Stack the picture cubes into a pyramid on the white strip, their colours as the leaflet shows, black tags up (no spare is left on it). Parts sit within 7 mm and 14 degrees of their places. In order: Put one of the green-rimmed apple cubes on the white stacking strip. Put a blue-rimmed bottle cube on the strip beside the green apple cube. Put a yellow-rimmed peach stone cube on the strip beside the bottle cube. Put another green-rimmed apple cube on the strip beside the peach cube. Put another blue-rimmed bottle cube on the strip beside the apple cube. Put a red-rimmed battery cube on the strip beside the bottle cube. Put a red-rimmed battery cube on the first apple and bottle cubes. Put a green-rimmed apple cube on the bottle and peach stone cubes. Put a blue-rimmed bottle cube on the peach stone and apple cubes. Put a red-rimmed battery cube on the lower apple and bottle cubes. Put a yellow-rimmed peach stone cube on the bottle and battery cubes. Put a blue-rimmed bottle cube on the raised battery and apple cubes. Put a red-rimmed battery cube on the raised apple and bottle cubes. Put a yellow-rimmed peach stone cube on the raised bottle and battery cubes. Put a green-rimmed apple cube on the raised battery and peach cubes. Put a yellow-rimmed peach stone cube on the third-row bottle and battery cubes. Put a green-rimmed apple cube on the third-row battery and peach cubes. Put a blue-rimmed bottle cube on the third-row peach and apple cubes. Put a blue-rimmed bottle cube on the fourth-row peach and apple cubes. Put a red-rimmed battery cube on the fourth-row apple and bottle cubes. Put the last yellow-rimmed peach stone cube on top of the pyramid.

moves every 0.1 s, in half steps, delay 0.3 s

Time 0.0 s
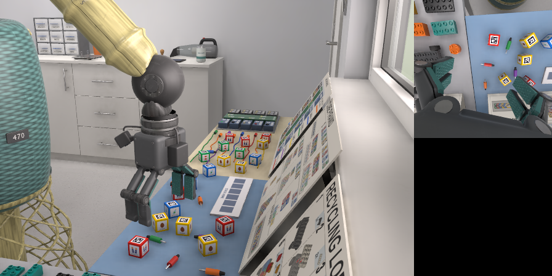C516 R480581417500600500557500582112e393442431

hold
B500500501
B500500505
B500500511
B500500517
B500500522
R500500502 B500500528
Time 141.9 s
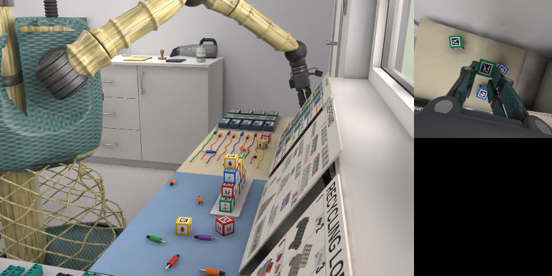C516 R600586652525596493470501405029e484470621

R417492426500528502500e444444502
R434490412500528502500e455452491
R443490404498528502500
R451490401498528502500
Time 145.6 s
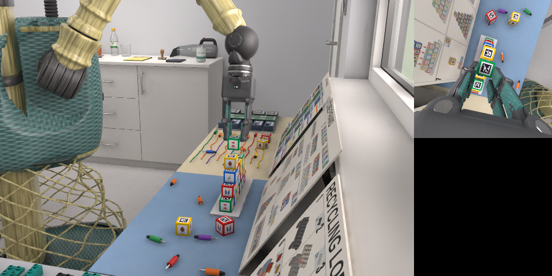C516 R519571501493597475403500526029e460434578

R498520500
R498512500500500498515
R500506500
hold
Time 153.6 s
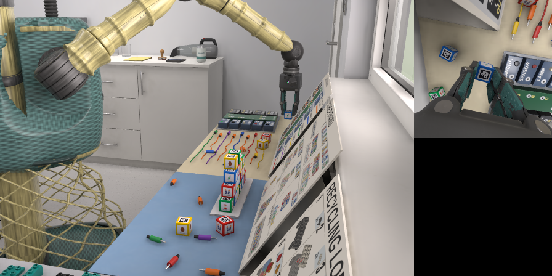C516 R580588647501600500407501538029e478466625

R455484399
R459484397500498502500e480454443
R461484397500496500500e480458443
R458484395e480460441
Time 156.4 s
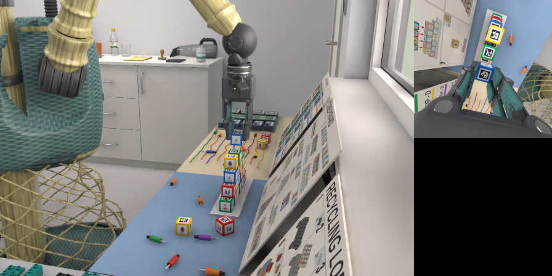C516 R521571507500600500403500526029e442428539

R502500502
hold
hold
hold
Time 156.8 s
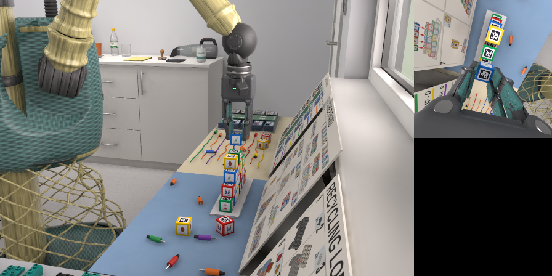C516 R521571507500600500403500526029e442428540

R500520502
R500538502
R500542500
R498534498
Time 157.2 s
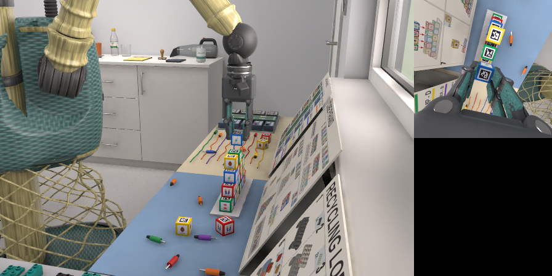C516 R521571507500600500403500526029e442428540

R498522500500500498500
R498512500500500498515
hold
R500502500
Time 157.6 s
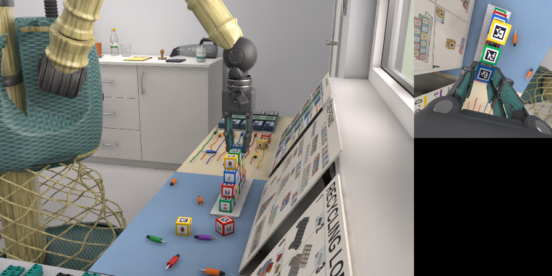C516 R521580507500600500403500526029e448432537

hold
hold
hold
hold
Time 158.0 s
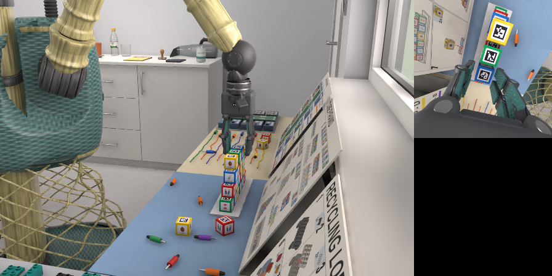C516 R521581507500600500403500526044e448432536

hold
R498498502
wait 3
R500482500
R500462504500498500500e483484517
R505440518498496500500e474476532
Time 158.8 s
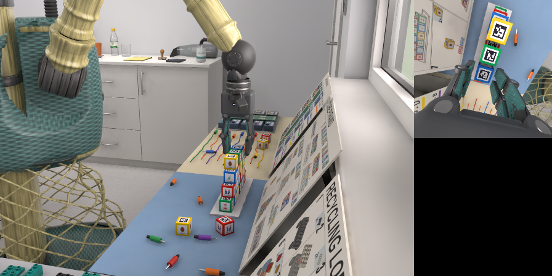C516 R521581507500600500403500526044e448432537

R513430535496492502500e471476542
R522442555496488502500e484482553
R529462572494484502500e500488560
R536484588492480501500e515496565
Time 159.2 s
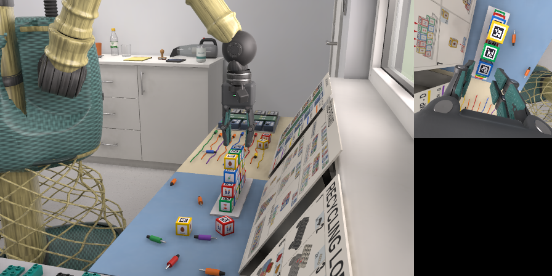C516 R522573509500600499403500524044e444428540

R541498597492478501500
R541504599492478501500
R541506599490478501500
R541506601492478501500
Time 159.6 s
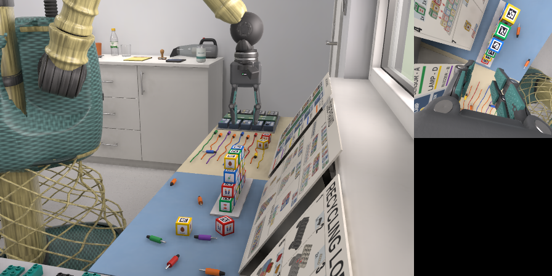C516 R528564524500600494401500513044e443426554

R541506603492478499500
R541504599492478499500
R541504601492478499500e519516575
R541506599492478497500e517518575
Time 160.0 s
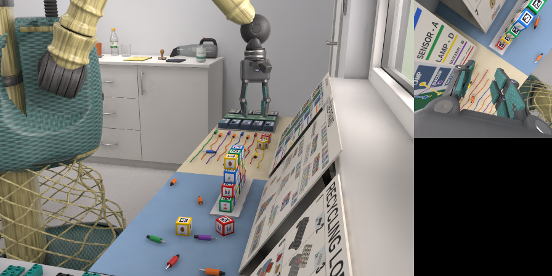C516 R538566549500599486400500493044e451428574

R543506599492478497500e515520569
R541506599494476496500e515522565
R541504599494476496500e512522563
R541504601492478497500
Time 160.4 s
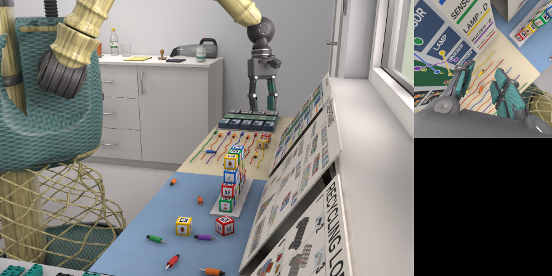C516 R547567571505598479403500477044e455432591

R541504601492478497500
R541506597492478497500
R541506595494478494500
R541506599494478494500
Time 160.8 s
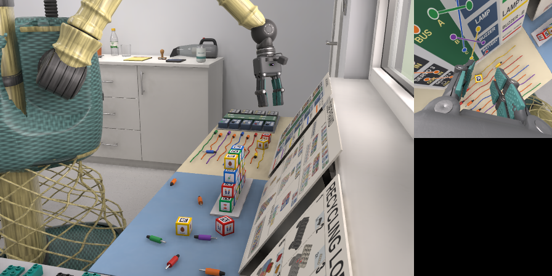C516 R556568590510596475408500462044e457437602

R543506601494478494500
R549504597493476492500e512536557
R556506588493478492500e525536536
R570504579493478492500e543540511
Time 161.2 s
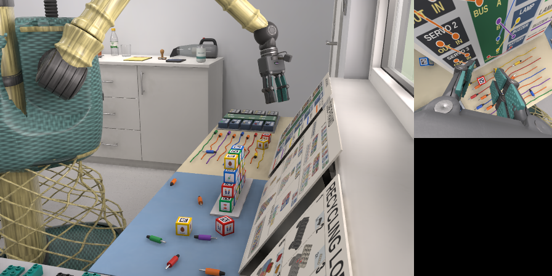C516 R565569612517594471415499447044e460443615

R583506564493478492500e549548509
R592510550495478492500e551554510
R589516536495478492500e551556508
R576538523496482494500e549558509
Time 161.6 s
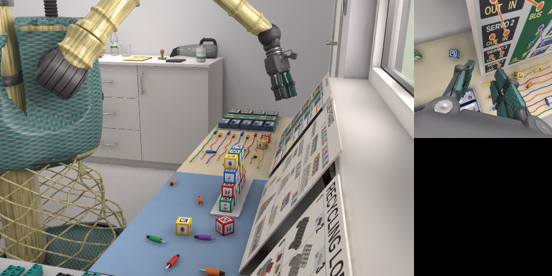C516 R578570632526592470426499433044e466452623

R559562514498488494500
R536580505500492496500
R516586501
R506568498
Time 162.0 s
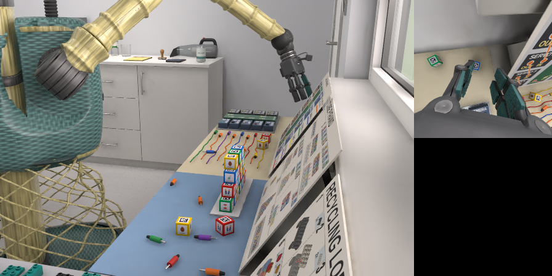C516 R597575641534589470437499423044e477465625

R500542498
R498518498
R498504498500500498500
R500500500
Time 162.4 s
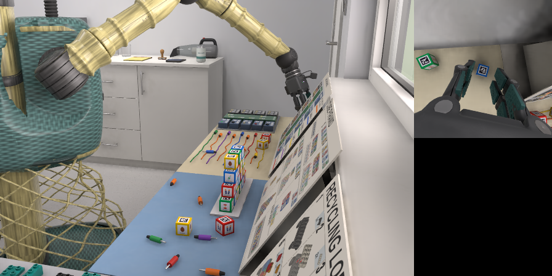C516 R602592642536589471439499421044e484476628

hold
R500502500
R498520500
R496540500
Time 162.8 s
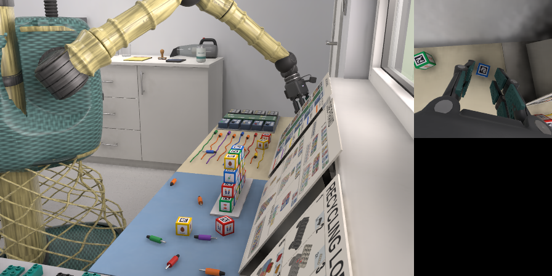C516 R602595642537588471439500421044e485477629

R496544502
R498536502
R498516500
hold
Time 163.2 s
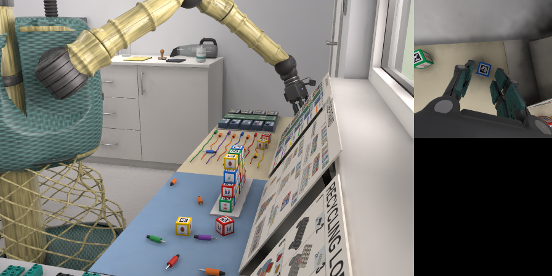C516 R601600642537588471439500421044e486481630

hold
R500500500500500500477
hold
hold
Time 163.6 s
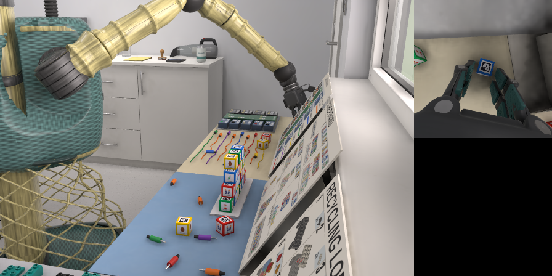C516 R601604642537588471439500421044e487482631

hold
hold
hold
R500482500500500500490
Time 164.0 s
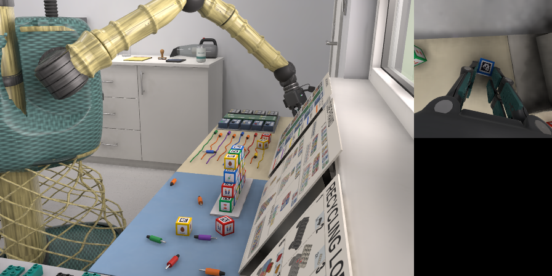C516 R601604642537588471439500421029e487482631

R498460500
R494428500
R488408499500502500500
R468410494500506500500e456440497
R447424490500510500500
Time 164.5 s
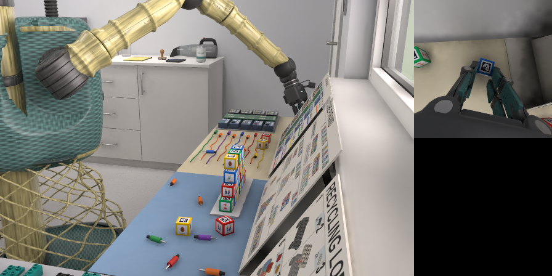C516 R601598642537588471439500420029e486480630

R421450488500516502500e444436502
R403470483498520502500e449434484
R394486477498522502500e452438477
R394492469500522502500e456442471
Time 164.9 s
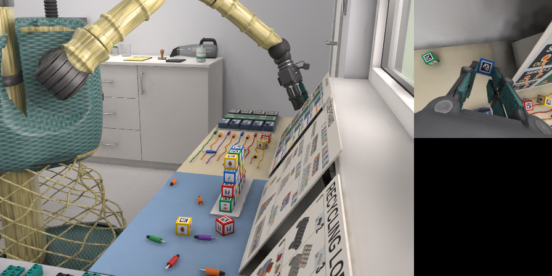C516 R592580641537588470435501424029e476466629

R400492453500522502500e456446473
R413492436500522502500e455454481
R432492419500522502500
R449490403500522502500
